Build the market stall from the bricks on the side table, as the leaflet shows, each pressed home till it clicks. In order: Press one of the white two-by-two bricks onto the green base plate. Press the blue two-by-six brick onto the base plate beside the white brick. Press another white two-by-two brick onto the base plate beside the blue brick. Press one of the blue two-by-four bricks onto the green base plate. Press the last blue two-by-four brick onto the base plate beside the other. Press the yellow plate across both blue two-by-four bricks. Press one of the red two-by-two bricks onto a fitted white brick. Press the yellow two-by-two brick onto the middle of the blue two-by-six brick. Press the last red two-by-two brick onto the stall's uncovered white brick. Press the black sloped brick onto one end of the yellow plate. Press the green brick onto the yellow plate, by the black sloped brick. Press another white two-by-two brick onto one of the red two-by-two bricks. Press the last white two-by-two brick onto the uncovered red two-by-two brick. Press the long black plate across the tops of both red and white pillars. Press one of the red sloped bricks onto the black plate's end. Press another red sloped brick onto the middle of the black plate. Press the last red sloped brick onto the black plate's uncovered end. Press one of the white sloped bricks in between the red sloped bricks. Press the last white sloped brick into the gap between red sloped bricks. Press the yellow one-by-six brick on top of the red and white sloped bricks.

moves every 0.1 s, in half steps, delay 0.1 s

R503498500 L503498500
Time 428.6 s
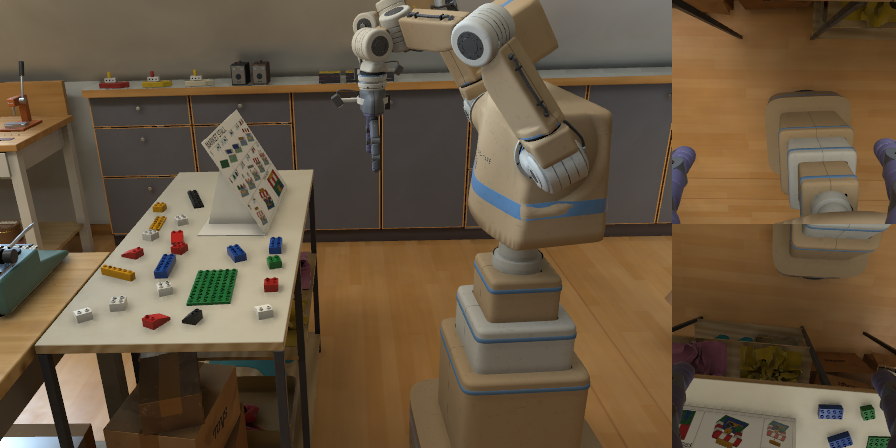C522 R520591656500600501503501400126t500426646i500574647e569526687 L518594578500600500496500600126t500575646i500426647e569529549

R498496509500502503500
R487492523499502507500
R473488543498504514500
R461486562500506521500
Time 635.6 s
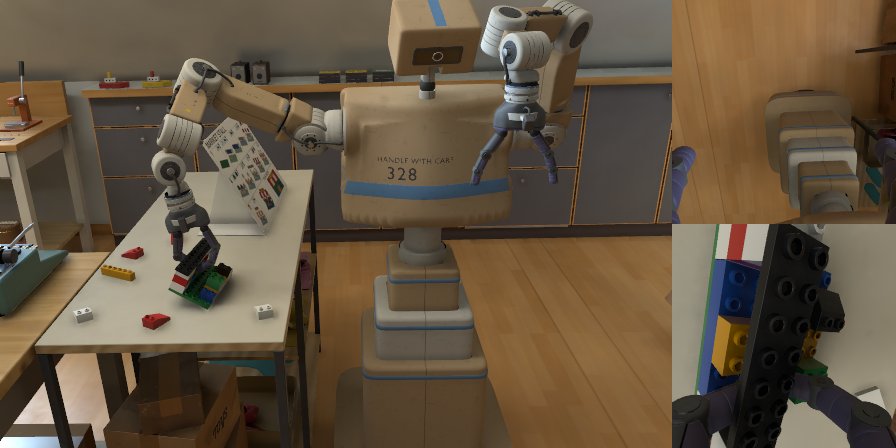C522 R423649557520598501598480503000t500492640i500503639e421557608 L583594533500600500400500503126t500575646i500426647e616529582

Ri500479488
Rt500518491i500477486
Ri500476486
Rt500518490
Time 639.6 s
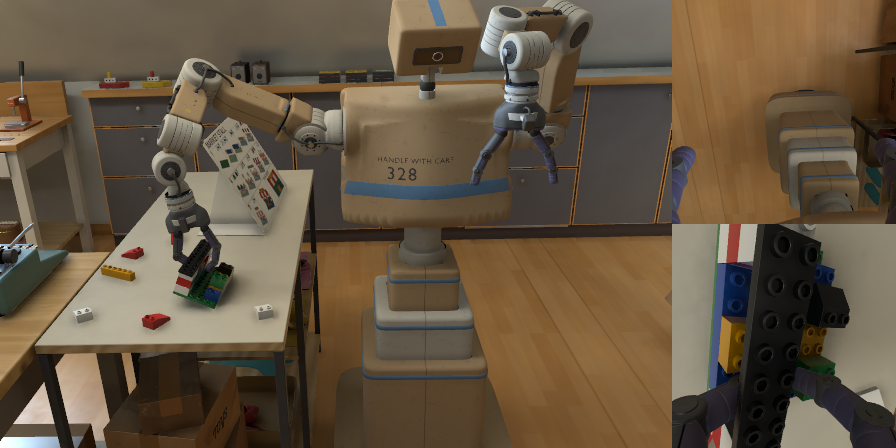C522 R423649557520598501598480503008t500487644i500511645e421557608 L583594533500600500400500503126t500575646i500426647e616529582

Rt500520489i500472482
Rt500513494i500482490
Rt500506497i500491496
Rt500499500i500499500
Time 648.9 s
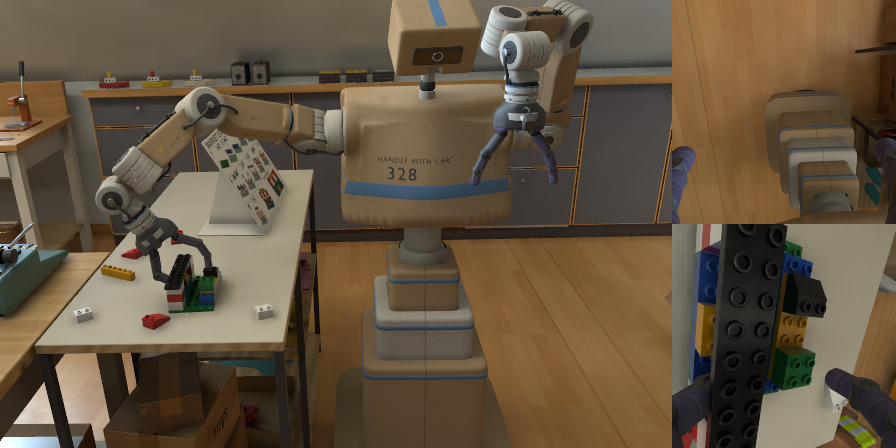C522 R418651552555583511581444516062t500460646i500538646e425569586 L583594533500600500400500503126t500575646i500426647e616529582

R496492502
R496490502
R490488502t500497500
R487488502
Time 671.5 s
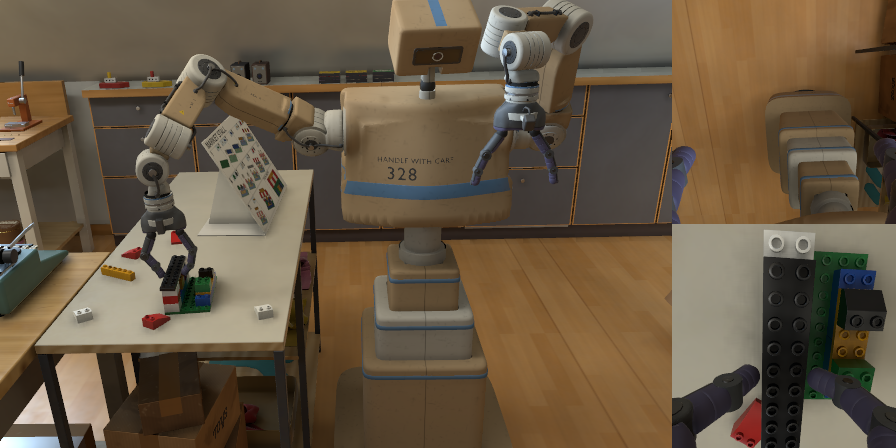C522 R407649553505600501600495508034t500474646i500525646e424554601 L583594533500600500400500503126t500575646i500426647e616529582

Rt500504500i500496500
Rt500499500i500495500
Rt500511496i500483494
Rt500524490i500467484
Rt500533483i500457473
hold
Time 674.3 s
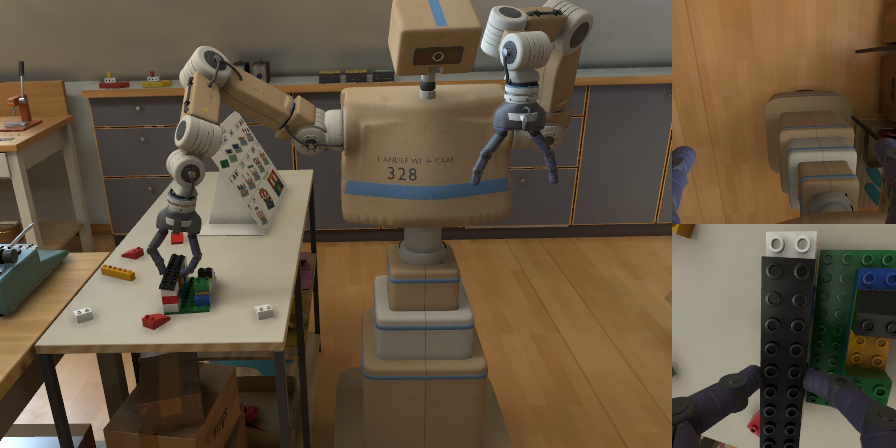C522 R407649553476597498597524508024t500478645i500519645e427550602 L583594533500600500400500503126t500575646i500426647e616529582

R507496504499500526500
R507496504497500527500
R507496504499500526500e511504470
R506498503498500523500e504514471
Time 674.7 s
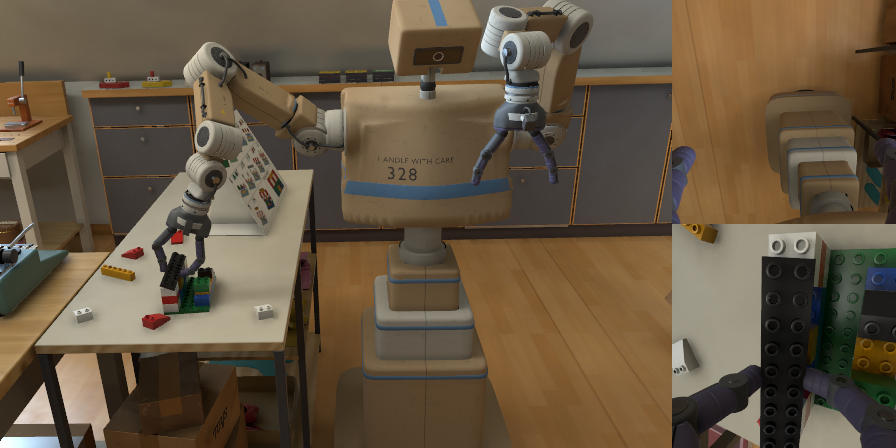C522 R408648554459591496591542508024t500478645i500519645e431548597 L584594533500600500400500503126t500575646i500426647e616529582

R504496501498500514500
R503494503499500507500e501510487
R500494503e497508495
R501492501500500503500e500504494
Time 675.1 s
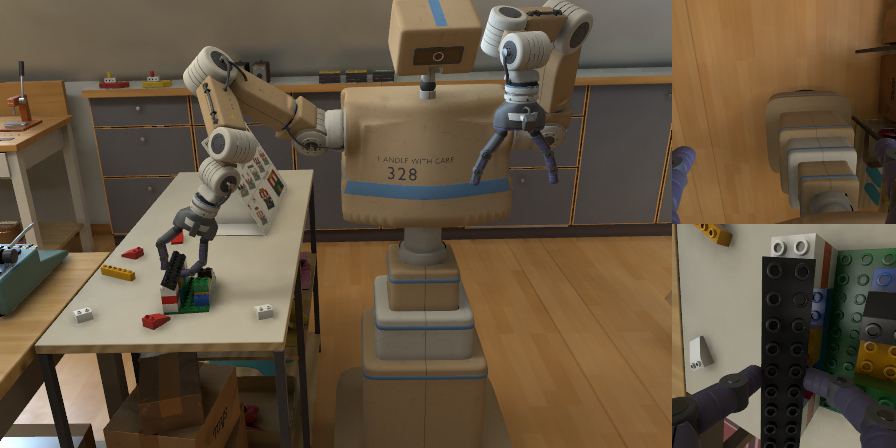C522 R408648554450587496586550507025t500479645i500520645e431550594 L583594533500600500400500503126t500575646i500426647e616529582

Re503502494
hold
hold
hold
R501492501500500497500
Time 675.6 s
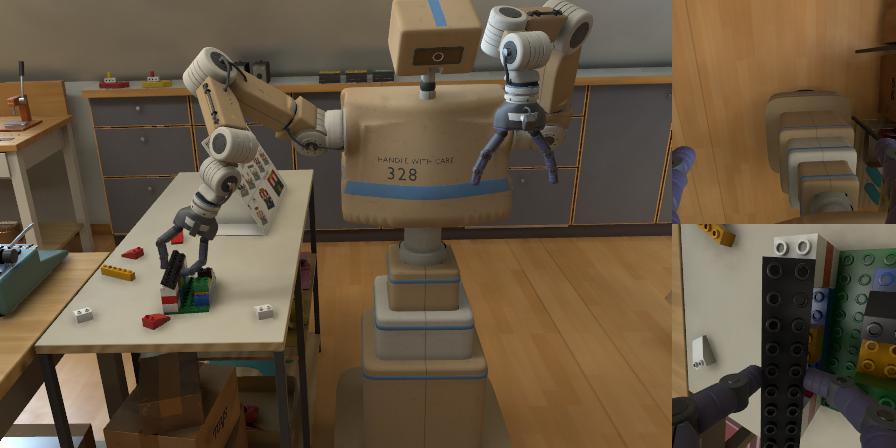C522 R408647554450586496586551507025t500479645i500520645e431550594 L583594533500600500400500503126t500575646i500426647e616529582

R500488503500500492500
R499486504500500482500
R496490507504500471500
R495494509504500466500
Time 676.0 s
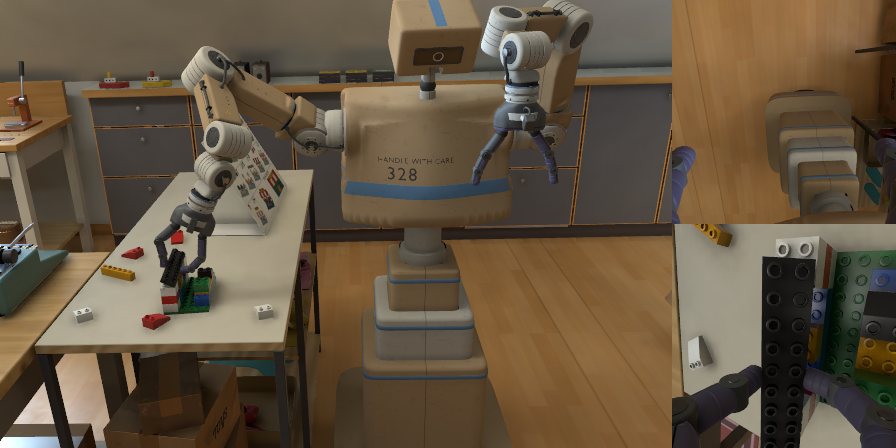C522 R408646554456590496589544508025t500479645i500520645e429550598 L583594533500600500400500503126t500575646i500426647e616529582

R492498512504502466500
R491498513504502466500
R494498513504500466500
R493498510502500467500
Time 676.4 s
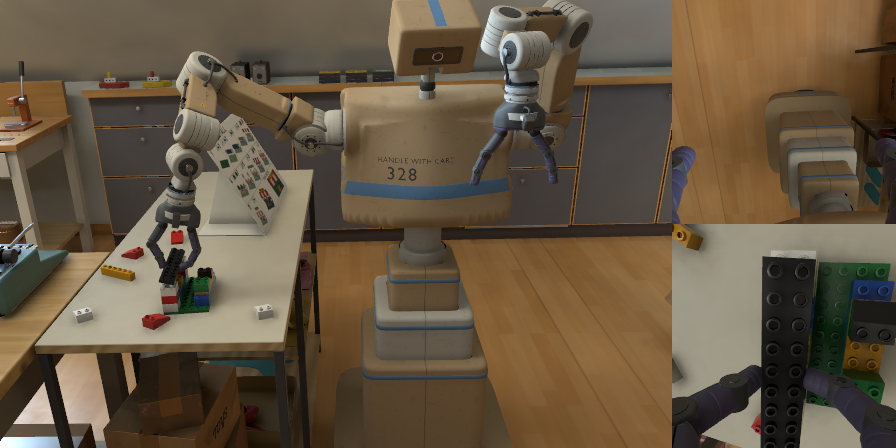C522 R407646556481598499598519508025t500479645i500520645e423554606 L583594533500600500400500503126t500575646i500426647e616529582

R495498509501500472500
R497498506501500484500
R502498504501500496500
R503496503t500532483
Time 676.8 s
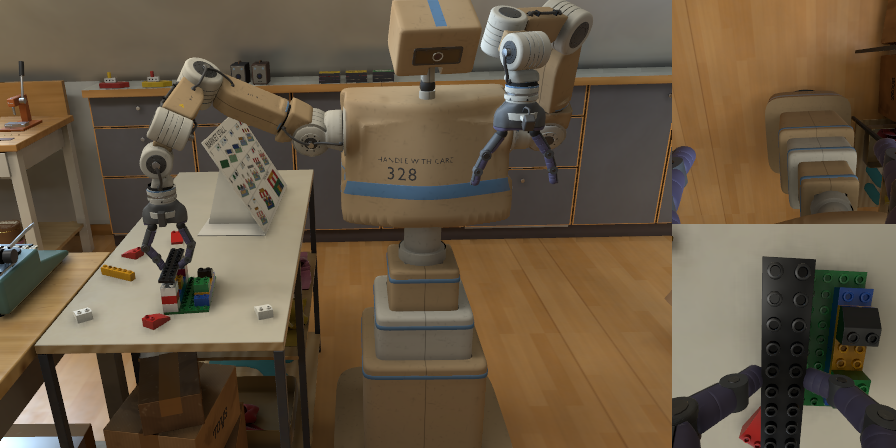C522 R406646557501600500600499508025t500479645i500520645e421557607 L583594533500600500400500503126t500575646i500426647e616529582

hold
hold
hold
R502502504500500494500
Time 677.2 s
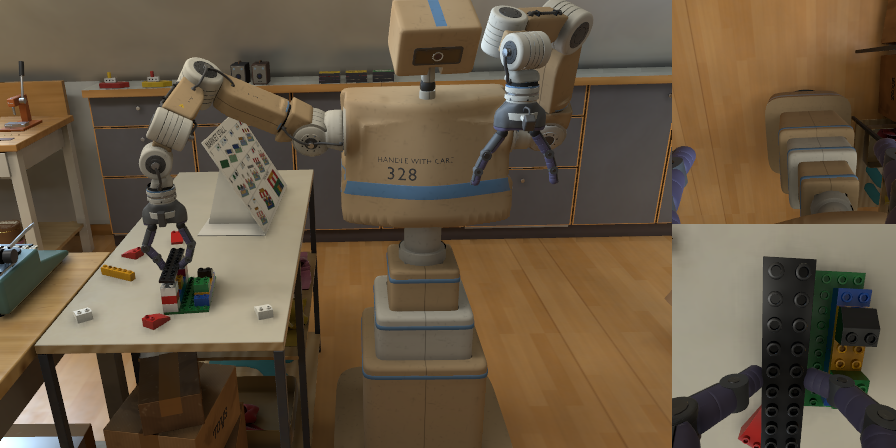C522 R406646557501600501600499508025t500479645i500520646e421557607 L583594533500600500400500503126t500575646i500426647e616529582

R502508504500500492500
R501508501
R501504501
R503502503
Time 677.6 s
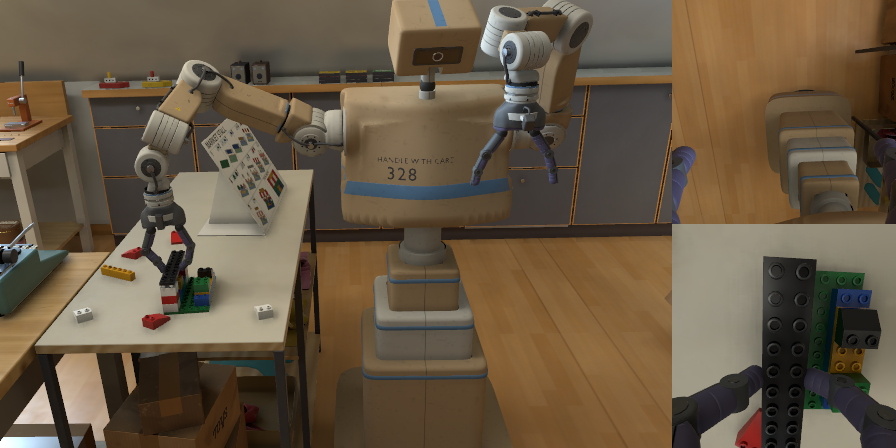C522 R406648557504600501600495508025t500479645i500520646e421558606 L583594533500600500400500503126t500575646i500426647e616529582

R503502503
hold
hold
R503498503t500524489i500466484
R503496503t500509497i500487496
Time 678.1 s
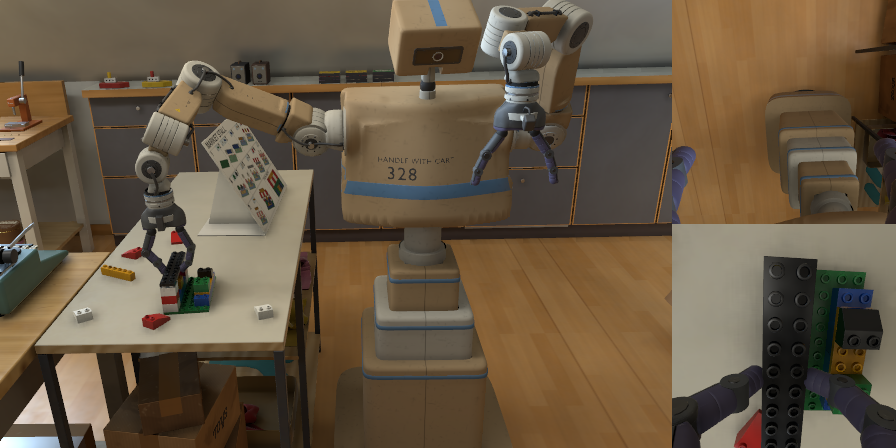C522 R406649557504600501600496508025t500479645i500520646e421559606 L583594533500600500400500503126t500575646i500426647e616529582

R501494501t500499500i500501500
R503492503t500497500i500503500
R503484503500500503500
R502476504499500504500
R502474504497500506500
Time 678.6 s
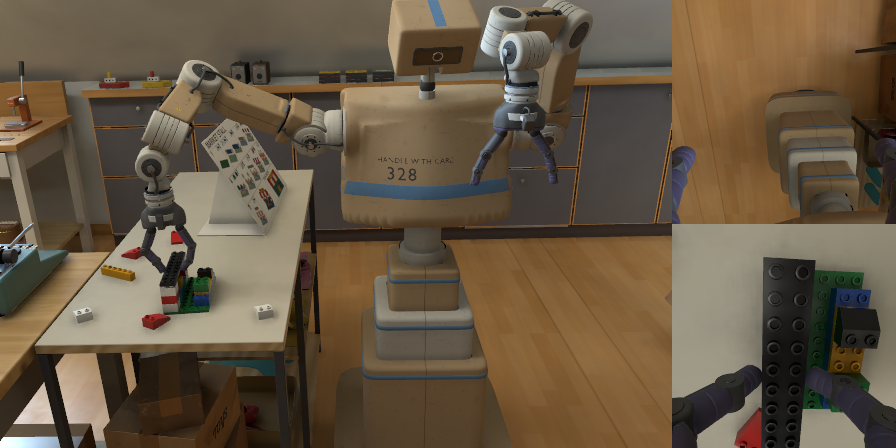C522 R406648557504600501600496508031t500476645i500523646e421558606 L583594533500600500400500503126t500575646i500426647e616529582

R502478504499500507500t500499500i500502500
R502486504t500498501
Ri500502501
R501496501
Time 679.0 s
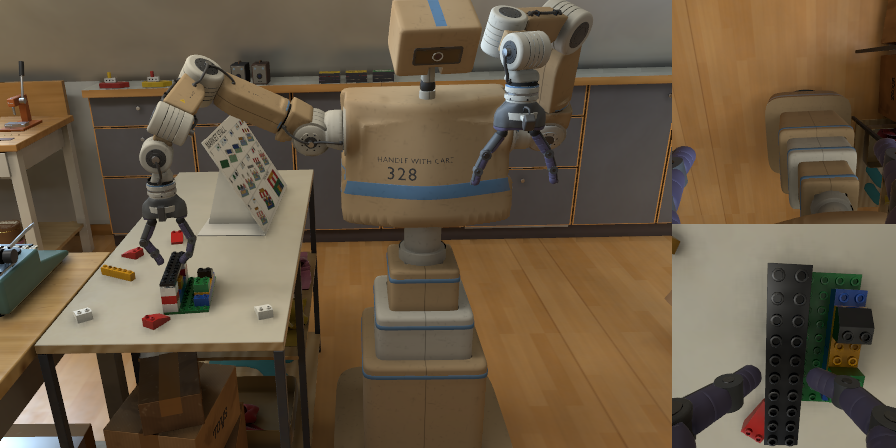C522 R406644558500600500600500508033t500475645i500525646e422555608 L583594533500600500400500503126t500575646i500426647e616529582

Rt500499500
R503496503t500504500i500495500
Ri500494500
Rt500504500
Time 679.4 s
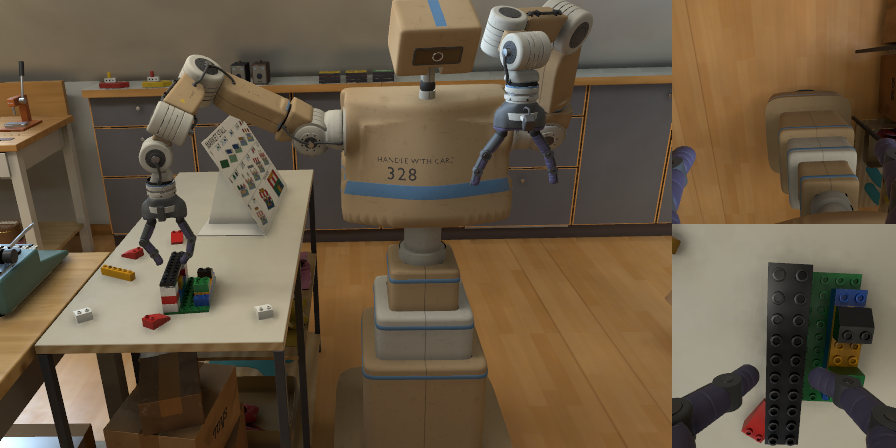C522 R406644558500600500600500508034t500474646i500525647e422555608 L583594533500600500400500503126t500575646i500426647e616529582

Rt500504500i500494500
Rt500504501i500494500
Rt500504501i500494500
Rt500505500i500494500
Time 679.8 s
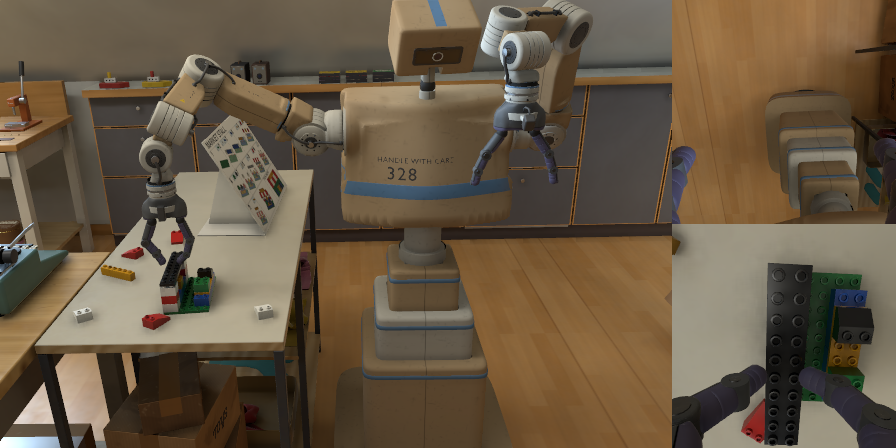C522 R406644558500600500600500508021t500480646i500518647e422555608 L583594533500600500400500503126t500575646i500426647e616529582

Rt500506500i500494500
Rt500506500i500494500
Rt500506500i500494500
Rt500506500i500494500
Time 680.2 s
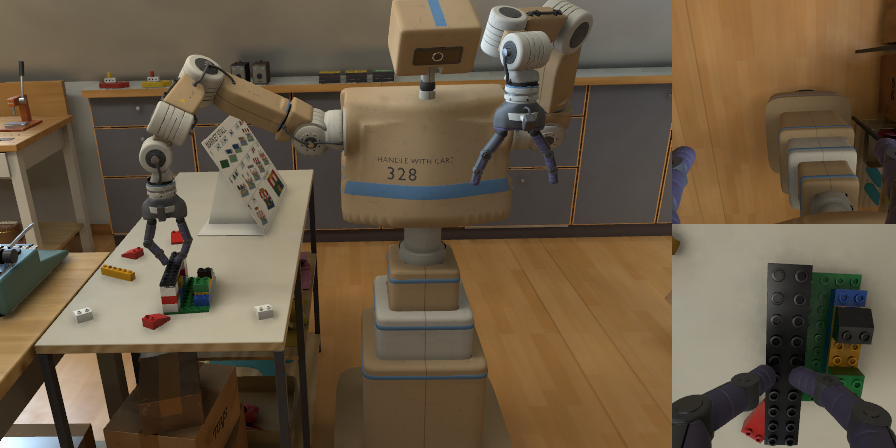C522 R406644558500600500600500508008t500487646i500511647e422555608 L583594533500600500400500503126t500575646i500426647e616529582

Rt500506500i500495500
R503498503t500503499i500496498
R503506503t500510495i500484492
R503512503t500513494i500481491
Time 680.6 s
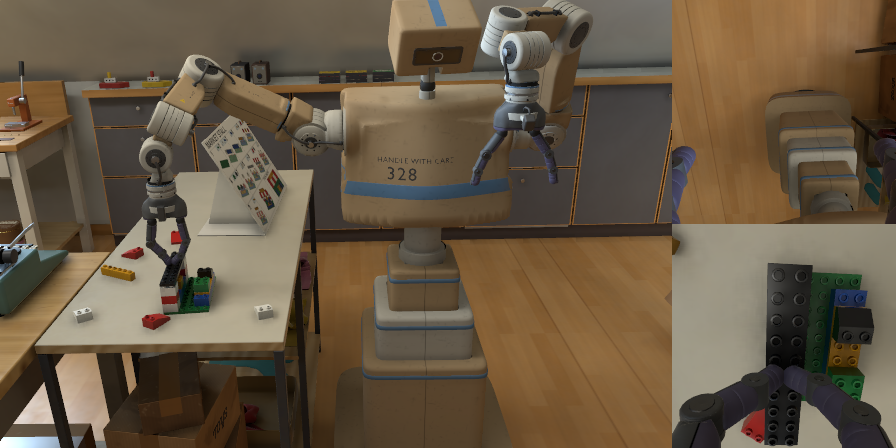C522 R406644558500600500600500508000t500492647i500506647e422555608 L583594533500600500400500503126t500575646i500426647e616529582

R503514503t500505498i500492497
R504516504t500503499i500494498
R504518504t500507497i500489495
R504524504t500516493i500478488
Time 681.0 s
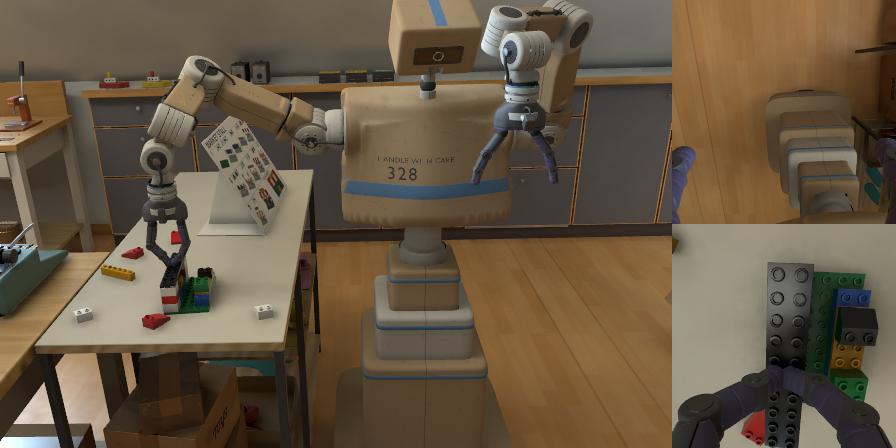C522 R406645558499600500600501508000t500493646i500504646e421556608 L584594533500600500400500503126t500575646i500426647e616529582

R504528504t500524487i500468478
R506532505
R506530505501500496500t500522488i500467478
R506526505t500521489
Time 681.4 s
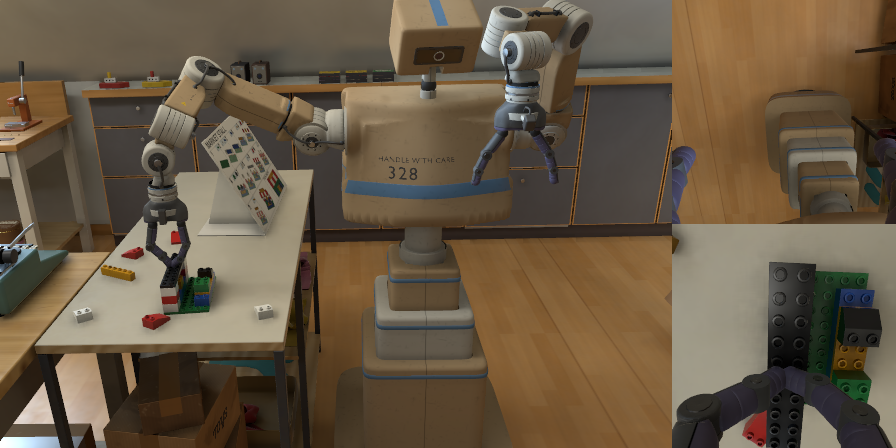C522 R406646558498600499600502508000t500495644i500505646e421557608 L584594533500600500400500503126t500575646i500426647e615529581

R506518505
R506508505
R504498504
R504490504
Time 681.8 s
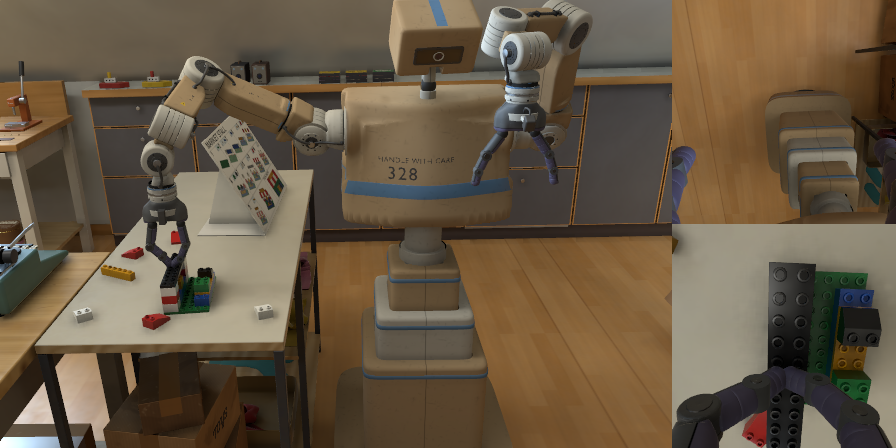C522 R406645558499600500600501508000t500495644i500504646e421556607 L583594533500600500400500503126t500575646i500426647e615530581

R503484503t500516492i500475485
R503478503t500509495i500484491
Rt500502498i500494497
R503492503t500500499i500497498
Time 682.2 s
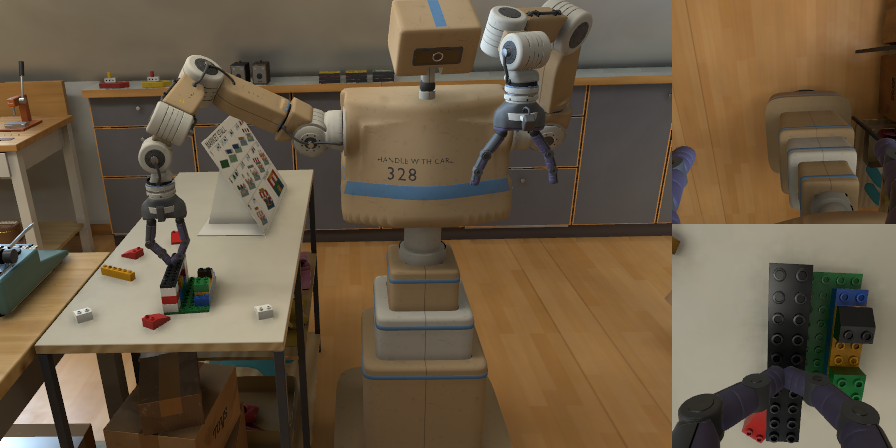C522 R406643558500600500600500508000t500494645i500505646e422555608 L583594533500600500400500503126t500575646i500426647e616529582

R503496503
hold
R503498503i500497499
R503506503
R503514503
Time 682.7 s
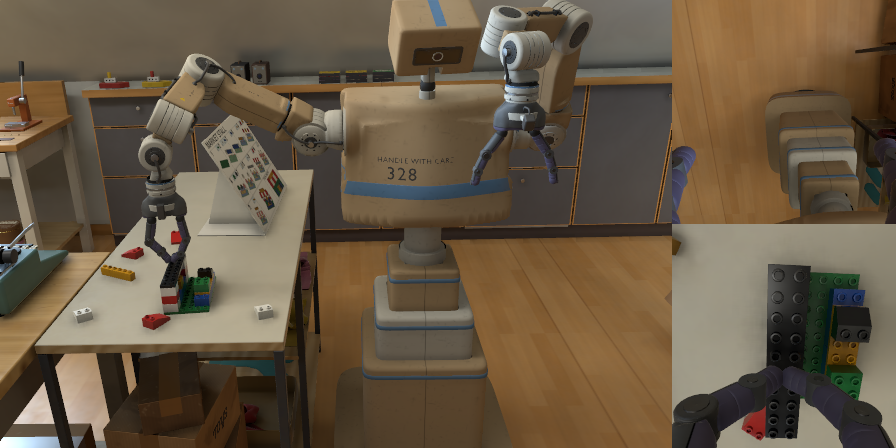C522 R406643558500600500600500508000t500492645i500505646e422555608 L583594533500600500400500503126t500575646i500426647e616529582

R501514501
R501510501
R506504503
R510504507t500509496i500485492
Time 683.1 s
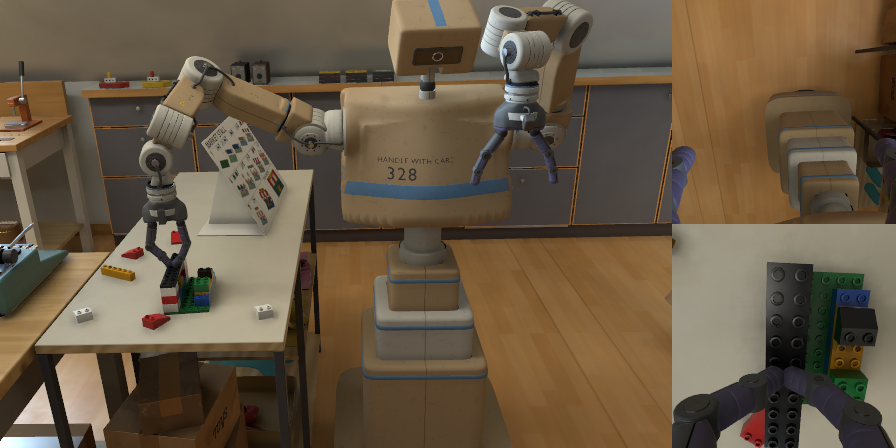C522 R406645558500600500600500508000t500493644i500506646e421556608 L583594533500600500400500503126t500575646i500426647e616529582

R515504511t500518491i500473484
R519504515t500522488i500469479
R524504519i500469479
R525504520
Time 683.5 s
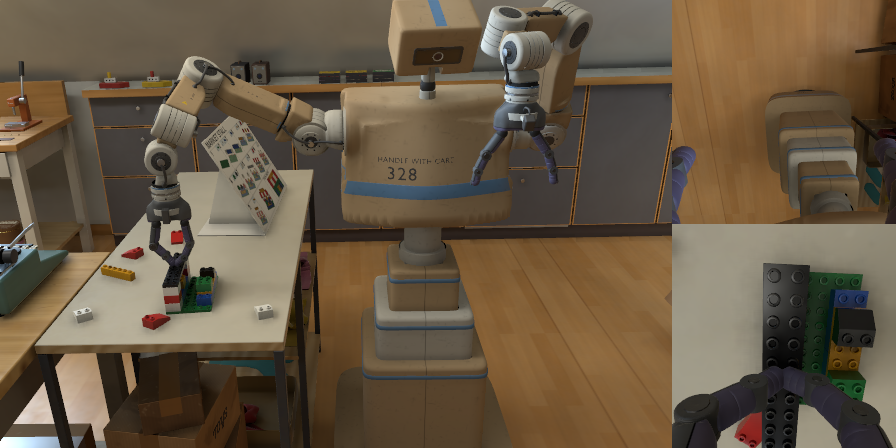C522 R408645559500600500600500508000t500494644i500504645e421556610 L583594533500600500400500503126t500575646i500426647e616529582

R522504520t500521489
R519504517
R516504515t500522489
R513502512i500468479
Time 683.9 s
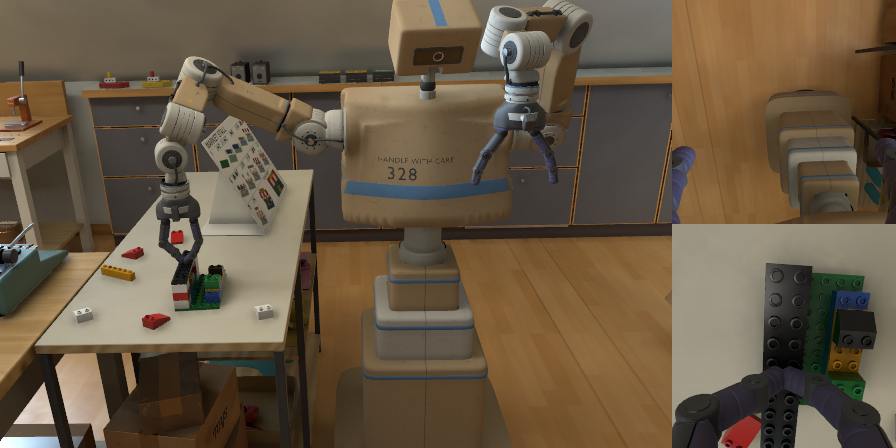C522 R412645562499600500600501508000t500494644i500504645e420557613 L583594533500600500400500503126t500575646i500426647e616529582

R509500508
R506494505
R504482504
R504472504
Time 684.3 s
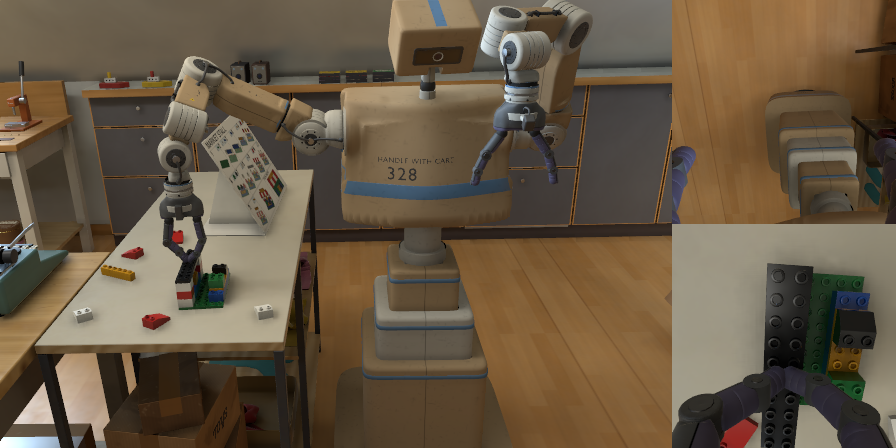C522 R414645563500600500600500508000t500495645i500505646e420557614 L583594533500600500400500503126t500575646i500426647e615529582

R503476503
hold
hold
hold
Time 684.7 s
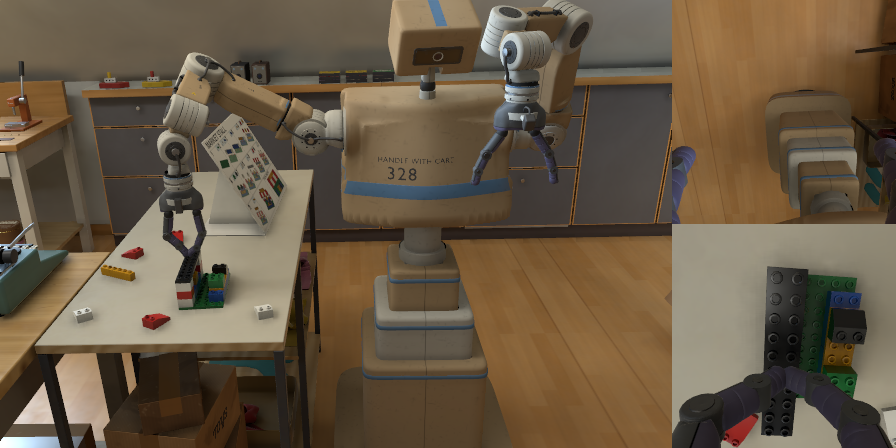C522 R414642563500600500600500508000t500495645i500505646e421555615 L583594533500600500400500503126t500575646i500426647e616529582

R487498521500490500500t500517490i500471482e503492508
R468496539500478500500t500498498i500494494e506486524
R447494560499466501500t500476501i500522500e502490540
R431496577499454501500t500473501i500533501e501492550
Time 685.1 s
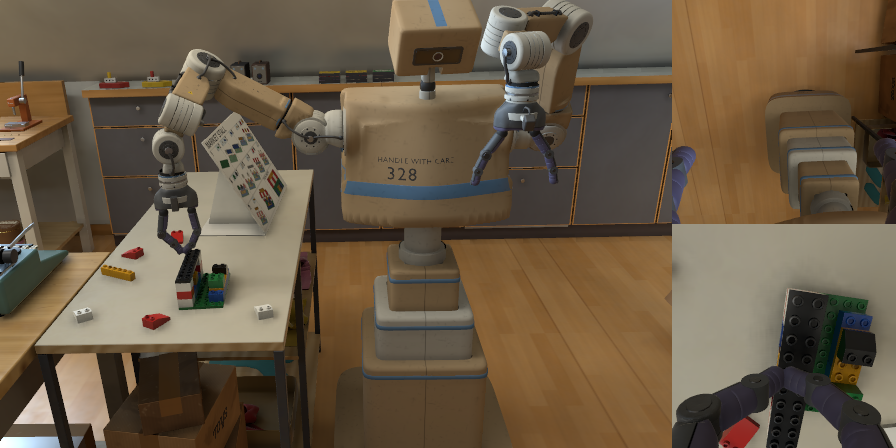C522 R409642568500600500598500519000t500492644i500505645e421553618 L583594533500600500400500503126t500575646i500426647e616529582

R421496588500448500500t500474501
R420496589501448501500t500487500i500517500
R421496588500446503500i500506500
R421498588500446503500t500499500
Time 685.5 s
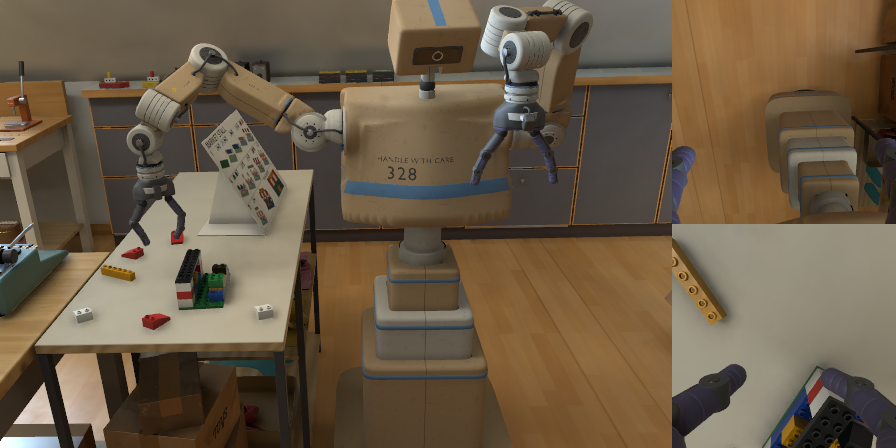C522 R392642586501600500584499555056t500463646i500536647e422552628 L583594533500600500400500503126t500575646i500426647e616529582

R420506586500448503500
R421518585500448503500
R429538579500452503500t500501500i500499499
R443550564500462503500
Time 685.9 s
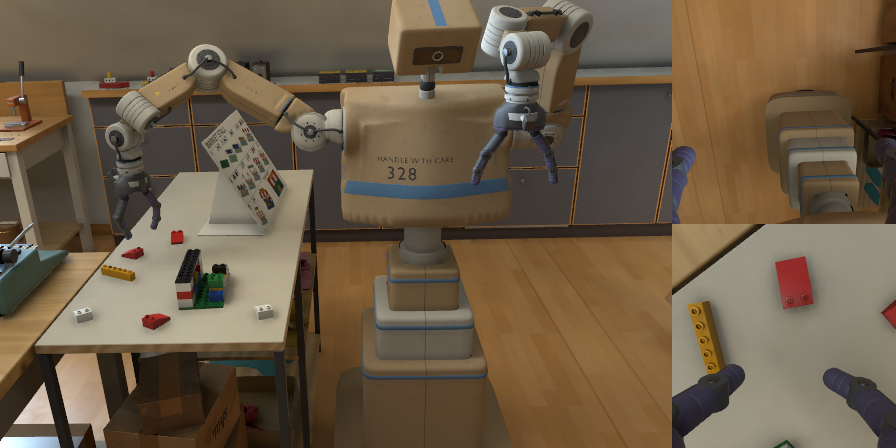C522 R374645605501600499556500583057t500463646i500537647e422552631 L583594533500600500400500503126t500575646i500426647e616529581

R463548544500472503500i500499500
R479536527502484504500
R491518513500492503500
hold
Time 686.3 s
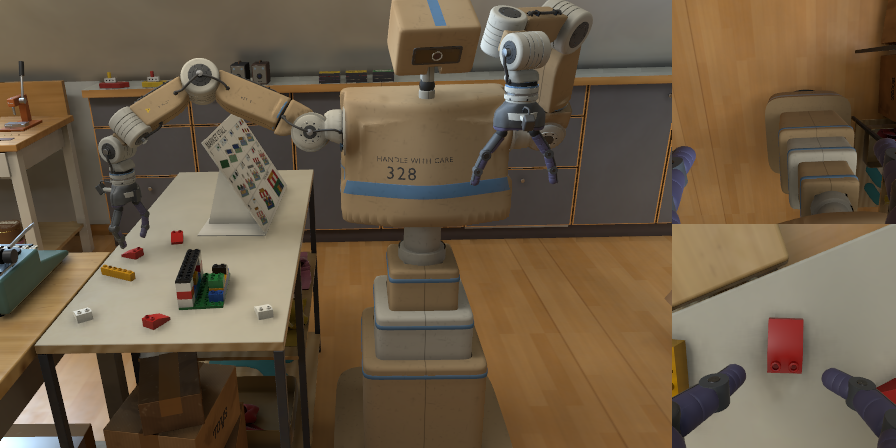C522 R366655613500600500541500591055t500464646i500536647e418559630 L583594533500600500400500503126t500575646i500426647e616529581

hold
R503498500
hold
hold
R504514501t500505500i500495500
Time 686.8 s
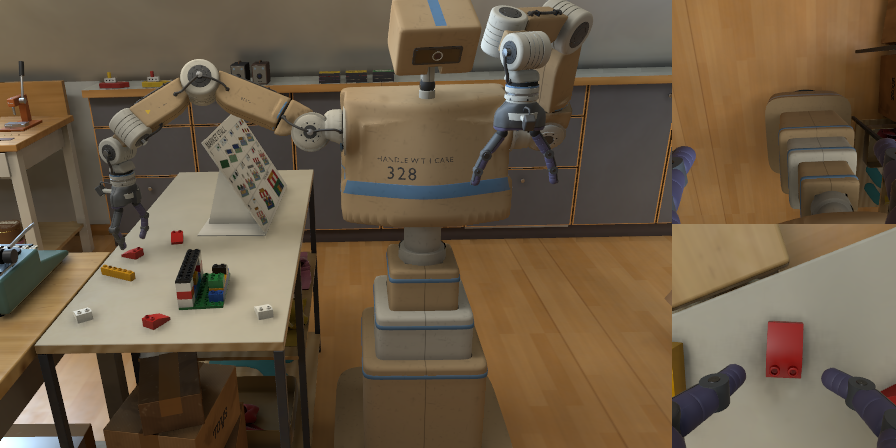C522 R366655613500600500540500592055t500464646i500536647e418560631 L583594533500600500400500503126t500575646i500426647e616529581

R504528501
R501530501t500505500i500495500
R501522501t500505500i500495500
R503510503t500505500i500495500
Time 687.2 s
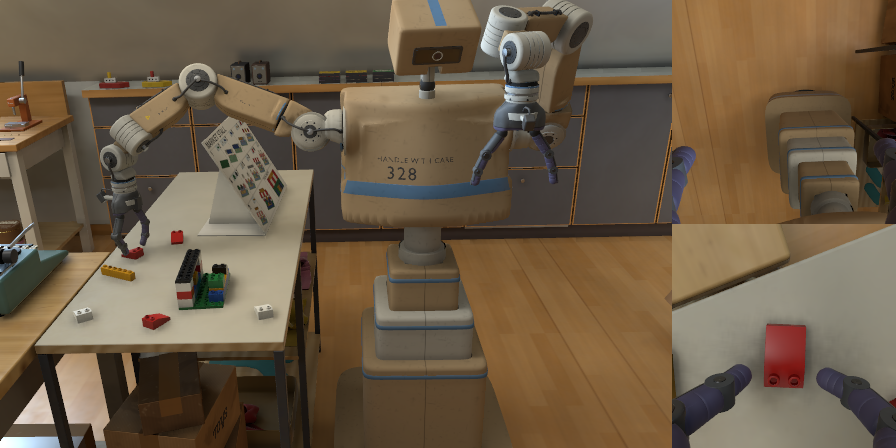C522 R366660613500600500540500592046t500468646i500531647e416563631 L583594533500600500400500503126t500575646i500426647e616529581

R503502503t500505500i500495500
Rt500505500i500495500
Rt500504500i500495500
Rt500504500i500495500
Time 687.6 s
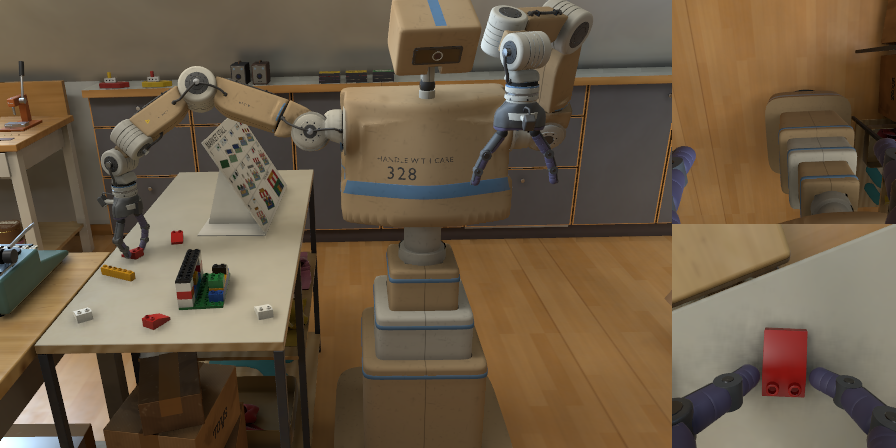C522 R366662613500600500540500592034t500475646i500526647e416564631 L583594533500600500400500503126t500575646i500426647e616529581

Rt500504500i500495500
Rt500503499i500494498
Rt500512496i500481493
Rt500520492i500469486
